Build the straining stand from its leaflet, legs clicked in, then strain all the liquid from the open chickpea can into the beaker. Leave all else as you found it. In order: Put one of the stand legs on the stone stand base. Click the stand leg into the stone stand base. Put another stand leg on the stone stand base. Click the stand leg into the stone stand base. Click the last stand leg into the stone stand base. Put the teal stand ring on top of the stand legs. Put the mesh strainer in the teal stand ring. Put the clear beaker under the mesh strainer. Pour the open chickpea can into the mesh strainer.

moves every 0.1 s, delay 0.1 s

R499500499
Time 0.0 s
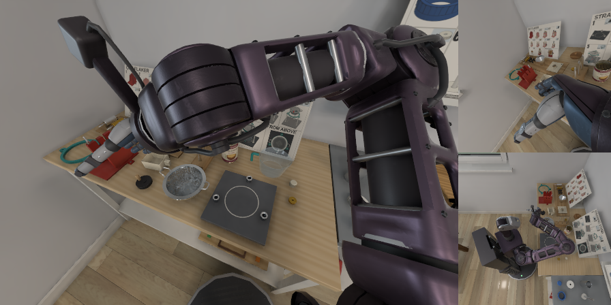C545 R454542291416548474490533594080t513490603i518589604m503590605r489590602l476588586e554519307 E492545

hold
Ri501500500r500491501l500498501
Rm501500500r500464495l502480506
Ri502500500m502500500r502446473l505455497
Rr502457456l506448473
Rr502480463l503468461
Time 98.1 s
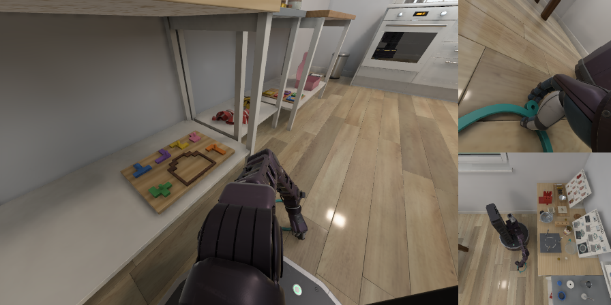C540 R578683325501600499534499406034t512510605i521556607m505557605r492534555l482533550e528587335 E423540

Ri499487498
Rt500504500i499489498m500499500
Rt501512499i498488496m500495498r500500499l500500499
Rt502520497i496486495m500491497r500500497l501500498
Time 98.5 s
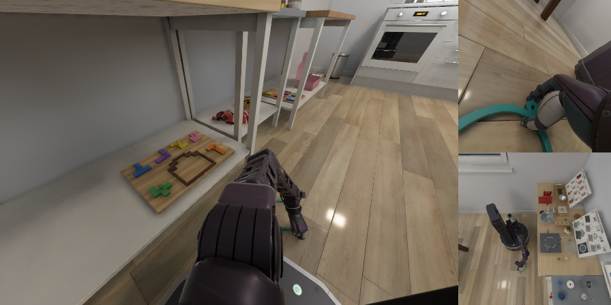C540 R578683325501600499534499406030t512511605i522552608m505557605r492534555l482533550e528587335 E423540

Rt502523495i496483493m500489496
Rl501500498
Rt502522495i496482493m500488496r500500498l501500498
Ri496484494m499487495r500500498
Rr500500498l500500498
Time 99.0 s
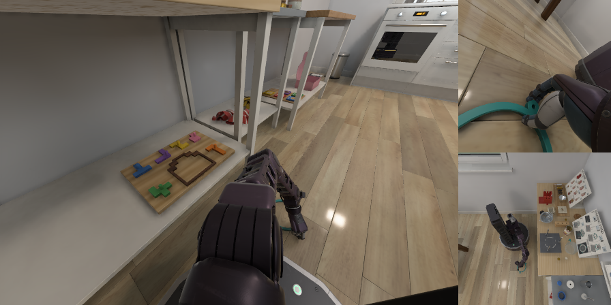C540 R578683325501600499534499406025t512514604i522549606m505556605r492534552l483533548e528587335 E423540

Rt502522495i495486495r500500498l500500498
R499497501i495490496r500500498l500500498
R499490500
R499482500t503523495m501487495r500501498l500501498
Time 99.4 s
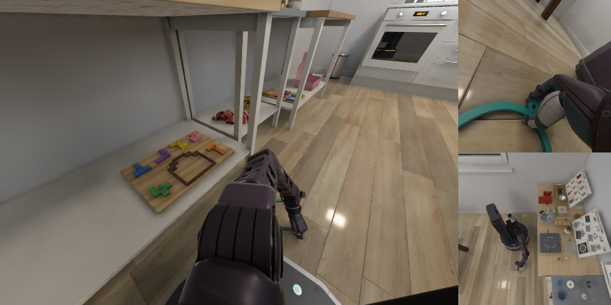C541 R578683325500600500535500406024t512514604i521546606m504556605r492533550l483533545e528586335 E423540

R500477500
R500476500
R500476500
R500481500r499501499l500501499
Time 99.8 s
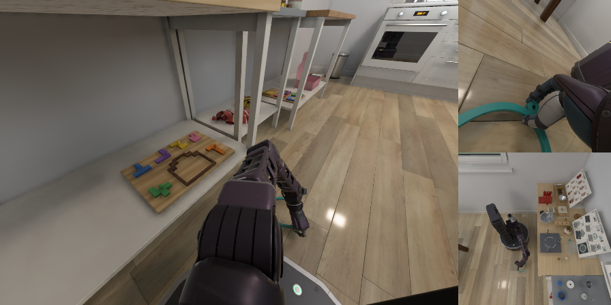C541 R577676325500600500535500406024t512514605i521546606m504556605r492534548l482534544e527579338 E423540

hold
hold
hold
R500499500
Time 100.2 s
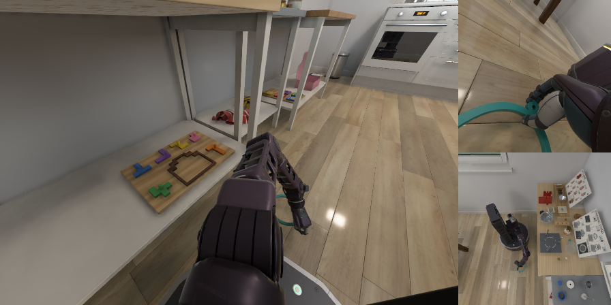C541 R577671325500600500535500406024t512514605i521546606m504556605r491535547l482535543e527574340 E423540

R500497500
R500494500e498498500
R500491500e498494500
R499487500e498490499
R500484500e500486499
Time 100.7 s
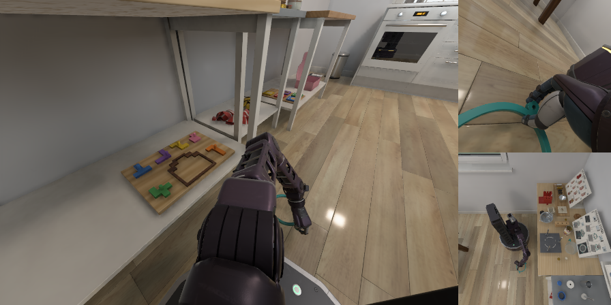C541 R577671325500600500534500406024t512514605i521546606m504556605r491535547l482535543e526575340 E423540

R500479500e500481499
R500477500e501478500
R499473500e500474501
R500470500e500471502
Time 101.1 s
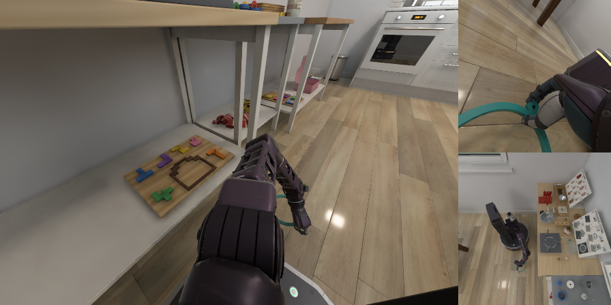C541 R577671325500600500535500406024t512514605i521546606m504556605r491535547l482535543e526575340 E423540

R500472500e500474501
R500474500e500476500
R499475500e500477500
R500476500e500478500
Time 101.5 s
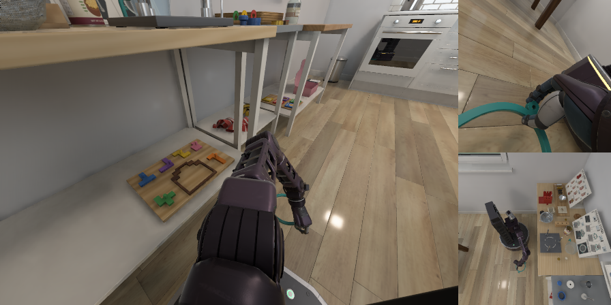C541 R577670325500600500535500406024t512514605i521546606m504556605r491535547l482535543e526573340 E423540

R500476500t502523494i497491497r500501499e500478500
R500476499e500478500
R499476500e500477500
R499478500e500479500
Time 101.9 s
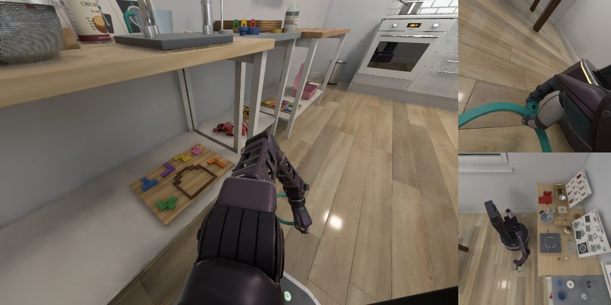C541 R578669325500600500535500406024t512514604i521547606m504556605r491536547l482535543e526573340 E423540

R499479500e501481499
R500477500e501479499
R500475500e501476499
R500473500e500474500
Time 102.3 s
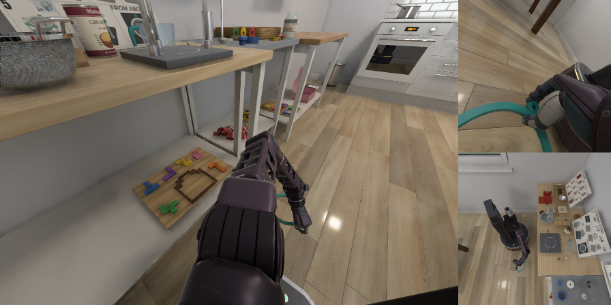C541 R577670325500600500535500406024t512514604i521547606m504556605r491536547l482535543e526574340 E423540

R500474499e500476500
R499475499e500477500
R499474499e500476500
R499475500e500476500
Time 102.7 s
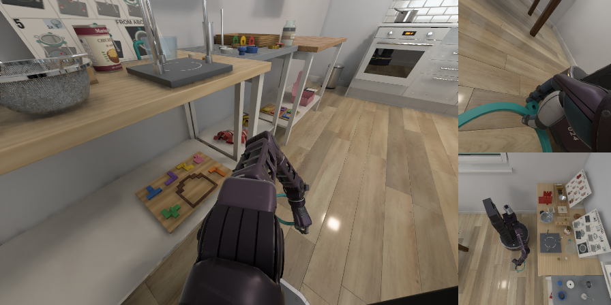C541 R577670325500600500535500406024t512514604i521547606m504556605r491536547l482535543e526574340 E423540

R500475500e500477500
R500476500e500478500
R500476500e500478500
R499477500e500478500
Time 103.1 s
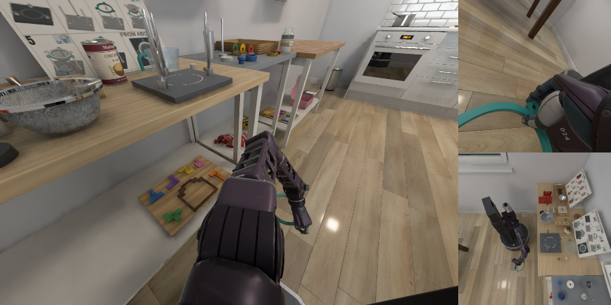C541 R577669325500600500535500406024t512514604i521547606m504556605r491536547l482535543e526573340 E423540

R499477500e501478500
R500478500e501480499
R500475500e500477500
R500477499e500479499
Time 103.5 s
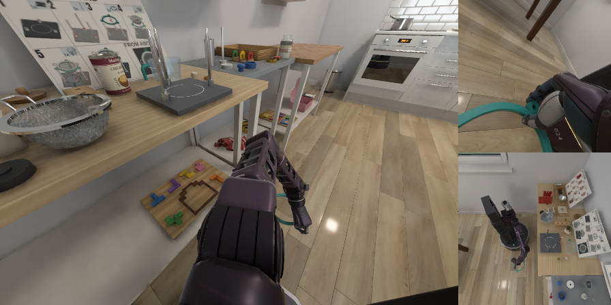C541 R577669325500600500535500406024t512514604i521547606m504556605r491536547l482535543e526573340 E423540

R499474499e500476500
R499475499e500476499
R499472500e500474500
R500473500e500475500
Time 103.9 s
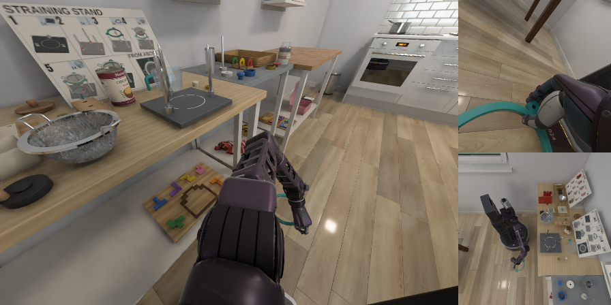C541 R577670325500600500535500406024t512514604i521547606m504556605r491536547l482535543e526574340 E423540

R500474500m500486494e500476500
R499476500e501478500
R499477499e501478500
R499478499e500479500
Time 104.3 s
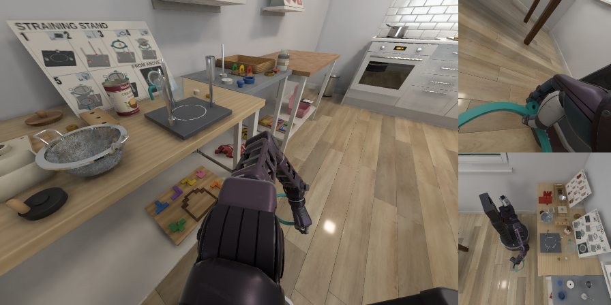C541 R577670325500600500535500406024t512514604i521547606m504556605r491536547l482535543e526573340 E423540

R500477499e500480500
R500477500e500480499
R500476500e501478499
R499477500e501478499
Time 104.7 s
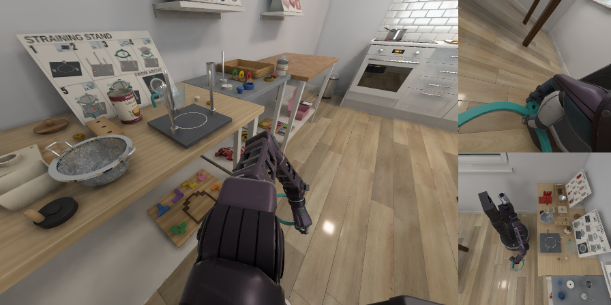C541 R577669325500600500535500406024t512514604i521547606m504556605r491536547l482535543e526573340 E423540

R499478500e501480499
R499482500e500484498
R499485500
R499490499e500491499
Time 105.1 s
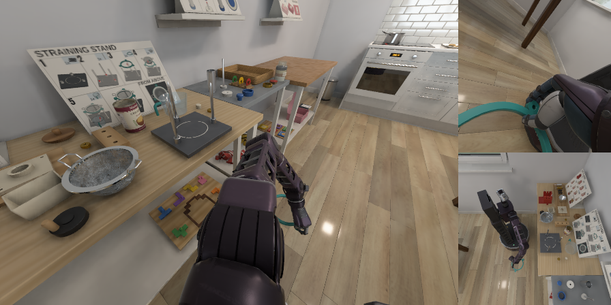C541 R577671325500600500534500406024t512514604i521547606m504556605r491536547l482535543e526575340 E423540

R499494499
hold
hold
R500498500
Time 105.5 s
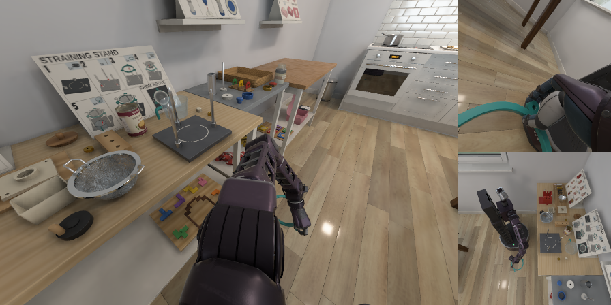C541 R577672325500600500535500406024t512514604i521547606m504556605r491536547l482535543e526576340 E423540

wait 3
R499497499
R499494499e500496500
R499490500e500492500
R499486500e501488500
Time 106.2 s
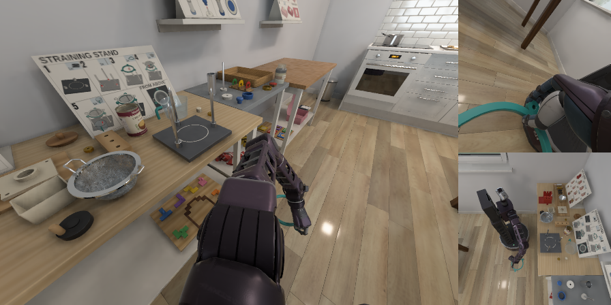C541 R577671325500600500535500406024t512514604i521547606m504556605r491536547l482535543e526576340 E423540

R499483500e501484500
R500478499e500480500
R500474500e500476500
R499471499e500473501
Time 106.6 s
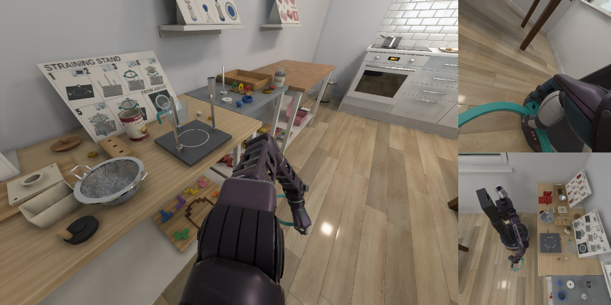C541 R577671325500600500535500406024t512514604i521547606m504556605r491536547l482535543e526576340 E423540

R499471500e500473501
R499472500e500474500
R499472499e500474500
R499474499e501475500
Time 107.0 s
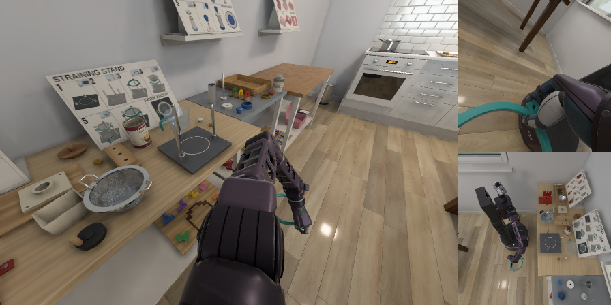C541 R577670325500600500535500406024t512514604i521547606m504556605r491536547l482535543e526575340 E423540

R499476499e500477500
R499477499e500479500
R499477499m501485493e500479500
R500477500e500479500
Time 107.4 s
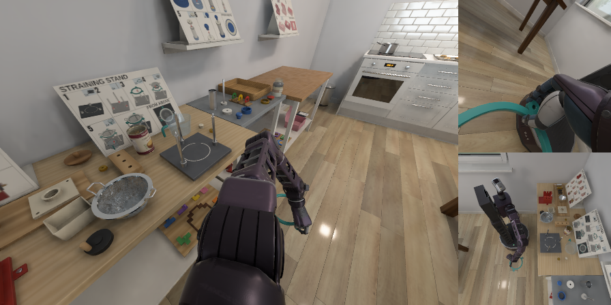C541 R577669325500600500535500406024t512514604i521547606m504556605r491536547l482535543e526574340 E423540

R500479500e501481499
R499477500t502523494m500487494e500479499
R499474499e500476500
R499474499e500476500
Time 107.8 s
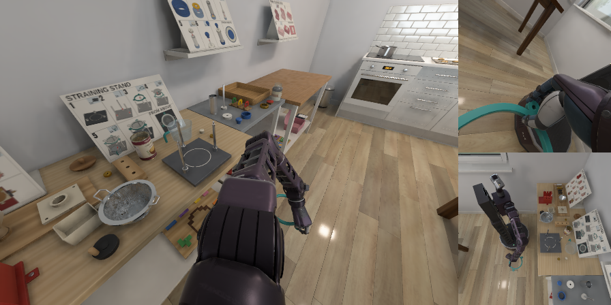C541 R577670325500600500535500406024t511514604i521547606m505556605r491536547l482535543e526575340 E423540

R499475499e501477500
R499477500e500478499
R499475500e500477500
R499475499e500477500
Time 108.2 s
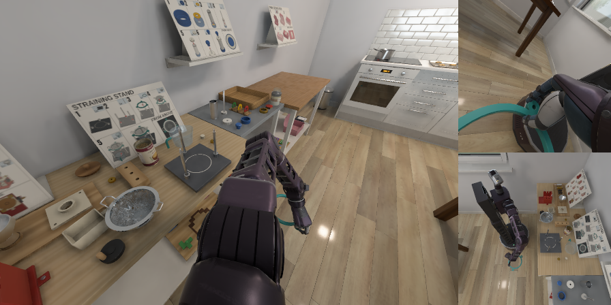C541 R577670325500600500535500406024t511514604i521547606m505556605r491536547l482535543e526575340 E423540

R499475499e500477500
R499476499e501478499
R499475500e501477499
R499474499e500476500
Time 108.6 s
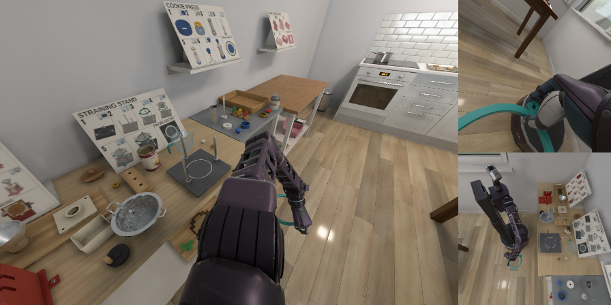C541 R577670325500600500535500406024t511514604i521547606m505556605r491536547l482535543e526575340 E423540

R499474499e500476500
R499474499e500476500
R499474500e501476500
R499474500t504523494m500485494e500476500
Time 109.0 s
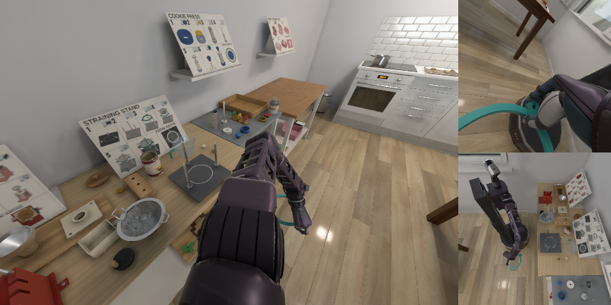C541 R577670325500600500535500406024t511514604i521547606m505556605r491536547l482535543e526575340 E423540

R499475499e500477500
R499476499e500478500
R499478499m499486494e501480499
R499476500e501478499
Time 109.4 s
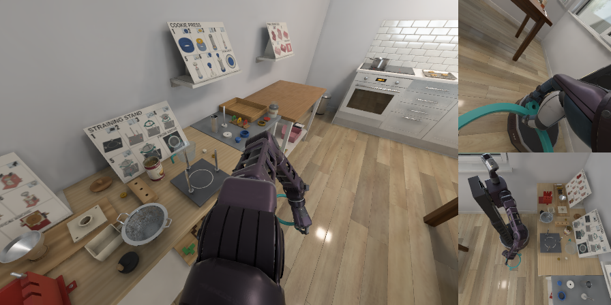C541 R577669325500600500535500406024t512514604i521547606m505556605r491536547l482535543e526574340 E423540

R499474499e500476499
R499472499e500475500
R499473499e500474500
R499475499e501476500
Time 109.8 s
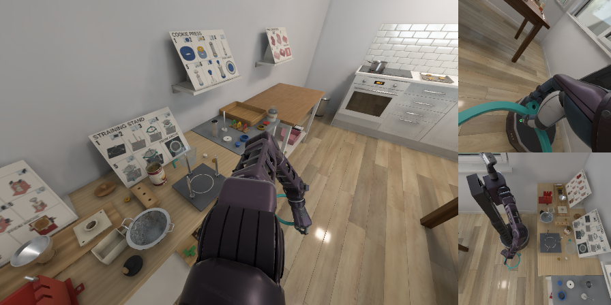C541 R577670325500600500535500406024t512514604i521547606m504556605r491536547l482535543e526575340 E423540

R499477499e501479500
R499480499e500482499
R499483500e500485498
R499488499e500490498
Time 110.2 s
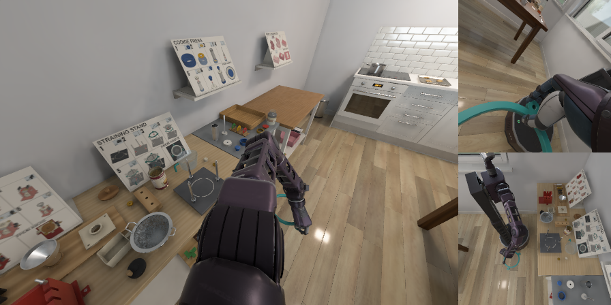C541 R577670325500600500535500406024t512514604i521547606m504556605r491536547l482535543e526575340 E423540

R499492499
hold
hold
hold
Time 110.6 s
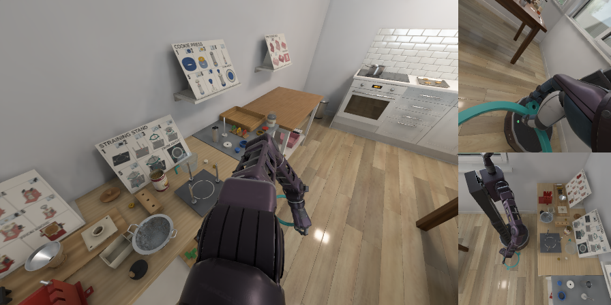C541 R577671324500600500535500406024t512514604i521547606m504556605r491536547l482535543e526575339 E423540

Rt501523494m501485494
hold
hold
R496496500501504500500
R491492501500508500500
